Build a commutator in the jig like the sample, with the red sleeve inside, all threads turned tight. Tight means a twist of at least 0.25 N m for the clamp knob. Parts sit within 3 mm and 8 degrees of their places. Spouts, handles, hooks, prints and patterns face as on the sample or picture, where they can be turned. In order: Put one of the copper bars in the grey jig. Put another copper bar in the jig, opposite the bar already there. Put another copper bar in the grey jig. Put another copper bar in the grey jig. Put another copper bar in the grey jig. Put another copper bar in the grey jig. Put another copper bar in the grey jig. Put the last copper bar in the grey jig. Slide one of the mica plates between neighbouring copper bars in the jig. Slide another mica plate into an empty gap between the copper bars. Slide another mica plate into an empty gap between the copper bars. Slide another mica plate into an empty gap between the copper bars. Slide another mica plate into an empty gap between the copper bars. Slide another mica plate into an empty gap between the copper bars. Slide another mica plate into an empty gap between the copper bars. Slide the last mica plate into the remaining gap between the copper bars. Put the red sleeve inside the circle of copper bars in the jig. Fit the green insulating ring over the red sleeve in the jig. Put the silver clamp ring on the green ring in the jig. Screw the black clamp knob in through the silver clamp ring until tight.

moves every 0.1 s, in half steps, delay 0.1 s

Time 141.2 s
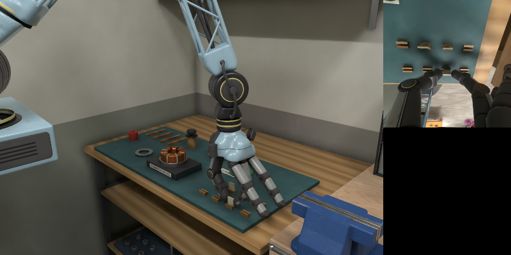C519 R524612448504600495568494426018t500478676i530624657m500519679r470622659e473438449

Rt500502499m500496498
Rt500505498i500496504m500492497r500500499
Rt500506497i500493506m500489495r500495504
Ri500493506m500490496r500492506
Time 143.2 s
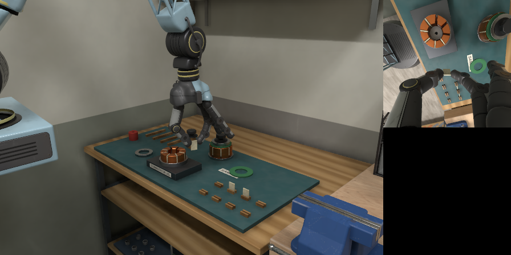C519 R500588493505600502589494546015t500480676i530600675m500518679r470606672e449421451

R454500581500432500500
R456500581500432500500
R462510572502440500500
R471530556502454502500
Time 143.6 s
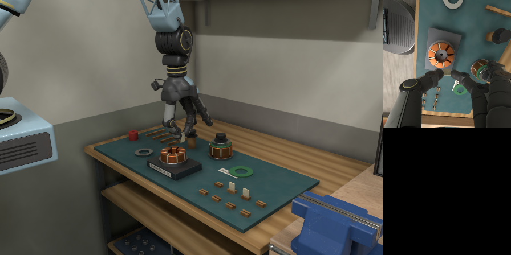C519 R489589511504600505553494585015t500480676i530600675m500518679r470606672e451423456

R482534531502472502500
R491522515
hold
R500498498500500500500
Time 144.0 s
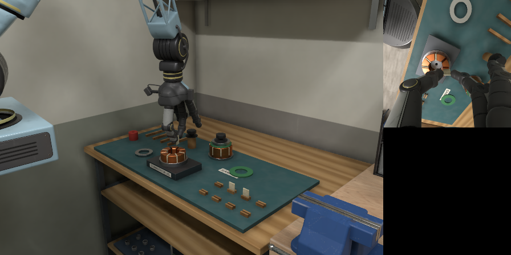C519 R487593516503600505542494591015t500480676i530600675m500518679r470606672e454426459

hold
hold
R500500500
hold
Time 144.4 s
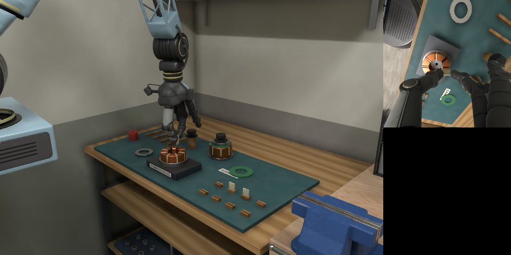C519 R487593516502600505542494591015t500480676i530600675m500518679r470606672e454426459

hold
hold
R500504498502500498500
R498508498502502498500
R498510498
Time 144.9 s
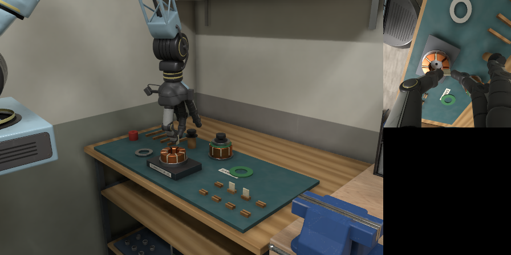C519 R487594515503600506542493591015t500480676i530600675m500518679r470606672e454426459

R498510500
R500512500
R500514500502500498500
R500516500
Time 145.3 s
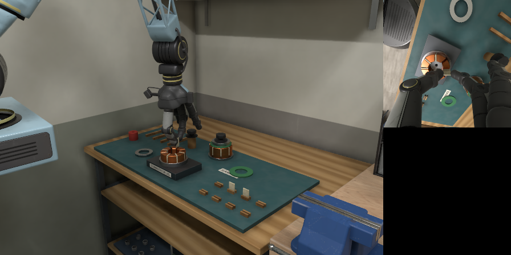C519 R487596515503600506542493590015t500480676i530600675m500518679r470606672e455428461

R498518500500500500500
R500518500
R500518500
R500514498
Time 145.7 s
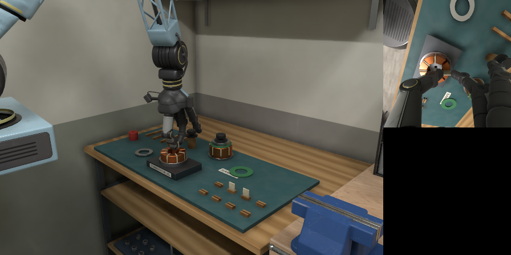C519 R487600515503600507542493590015t500480676i530600675m500518679r470606672e457430463

R500512500
R500510500
R500508500
hold
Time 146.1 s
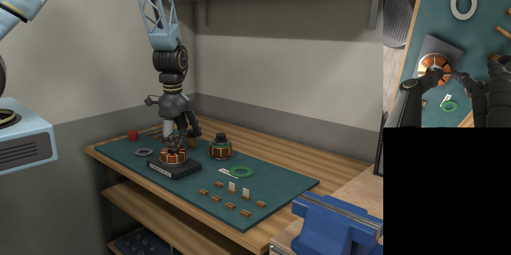C519 R487602515503600507542493590015t500480676i530600675m500518679r470606672e458431465

hold
hold
Rt500503499m500494498r500501499
Rt500501500m500499500r500501500
Rt500499500m500501500r500501500
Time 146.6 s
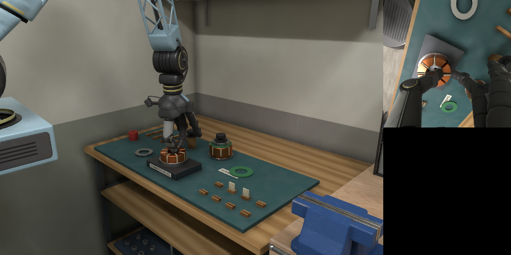C519 R487603515503600507542492590015t500480676i530600675m500518679r470605672e458431465

Rt500499500
Rt500499500m500501500
Rt500498500
Rt500495499m500504499
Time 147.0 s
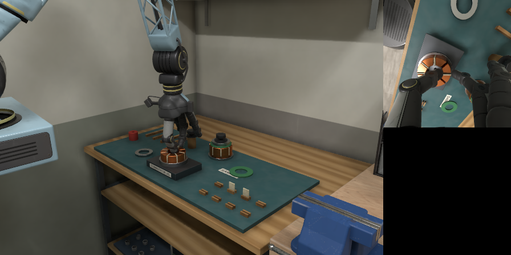C519 R487603515503600507542492590019t500478676i530600675m500520679r470605672e458431465

hold
Rt500497500i500506497r500505496
Rt500499500i500514491r500512491
R500492500t500501500i500518488r500510493
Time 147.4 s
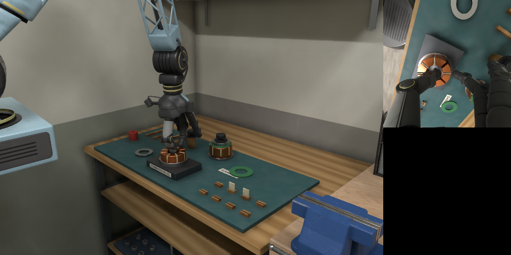C519 R487603515503600507542492590026t500474676i530603673m500523678r470605672e458431465

R500476500t500501500i500515489r500517487e492488480
R500464500i500511492e487480471
R500458498i500508493r500508493
R508468487500494500500m500499500r500505496
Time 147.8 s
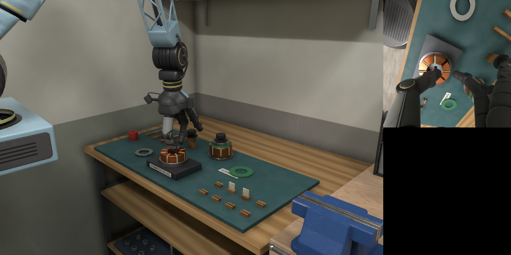C519 R487599515504600507542492590026t500475676i530619662m500524678r470617664e457429461

R526484468500482500500i500504497r500505496
R547496444500468500500i500504496r500509492
R562502428500458502500i500503497r500505496e534508439
R568500421500454502500r500503497e527506444
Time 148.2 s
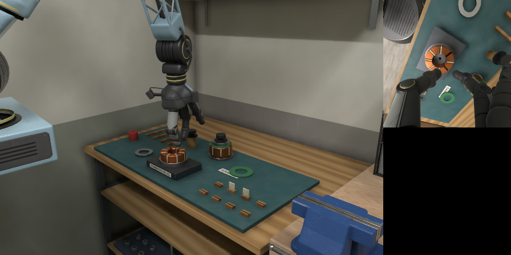C519 R493594508503600507528492596025t500475676i530624658m500523678r470622659e460427450

R566500421500454500500e522506449
R568500419500454500500e522506449
R568502417500452500500r500501499
R570500418498452500500
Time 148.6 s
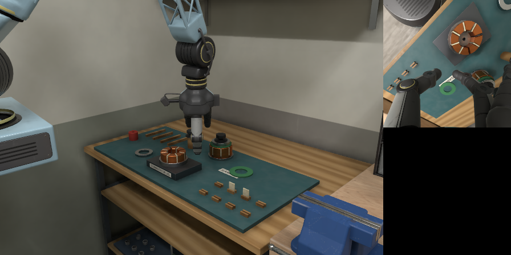C519 R507594491500600507495493600025t500475676i530625657m500523678r470624657e465429438

R573500414498450500500
R576500410498448500500
R576516408500448500500
R576534408500448498500
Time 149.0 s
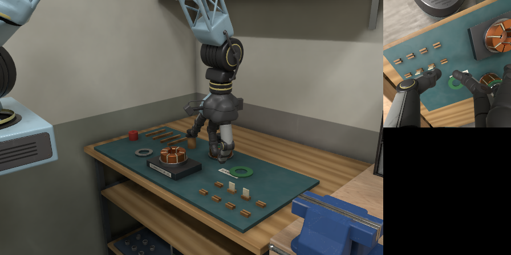C519 R520594476497600506464493593025t500475676i530625657m500523678r470624657e471433425

R565548423500454498500
R549550444498466498500
R526536468498480498500
R510516488
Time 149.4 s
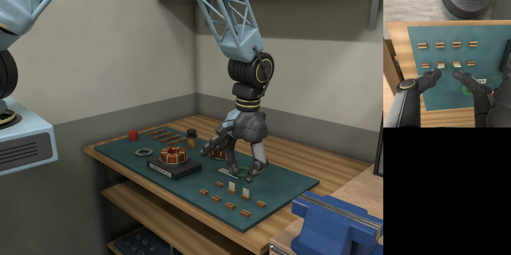C519 R534604459496600505435494576025t500475676i530625657m500523678r470624657e481445410

R500502498
hold
hold
hold
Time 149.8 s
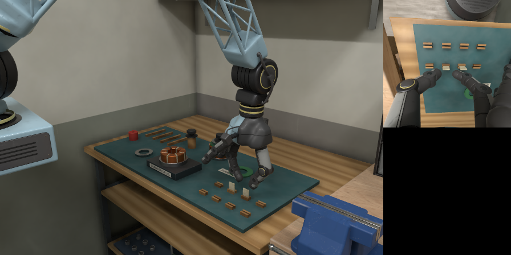C519 R535605459496600505434494575025t500475676i530625657m500523678r470624657e481445410

hold
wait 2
R500510498500498500500
R500520498
R500528498500496502500
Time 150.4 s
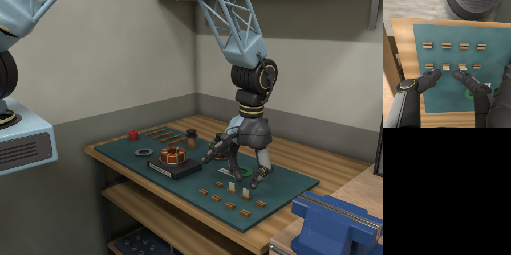C519 R535605458497600505434494575025t500475676i530625657m500523678r470624657e482445410

R500526500
R500522500
R500514500
R500506500
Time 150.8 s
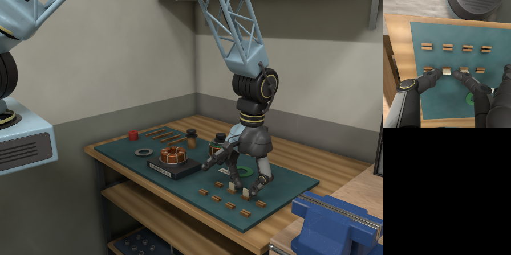C519 R535611458495600504433494574025t500475676i530625657m500523678r470624657e485449411

R500502500
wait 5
Rt500503500m500497500
Rt500505500m500495500
hold
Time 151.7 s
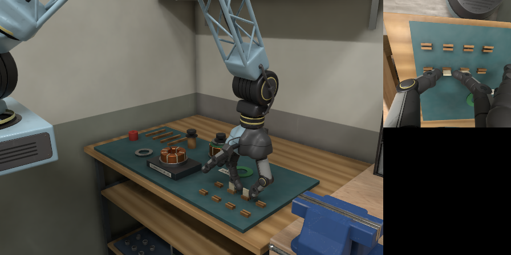C519 R535612458496600504433494574023t500476676i530625657m500522678r470624657e485450411

Rt500505500m500495500
Rt500501500m500499500
Rt500503499i500498502m500495498r500498502
Rt500505498i500493506m500490496r500493506
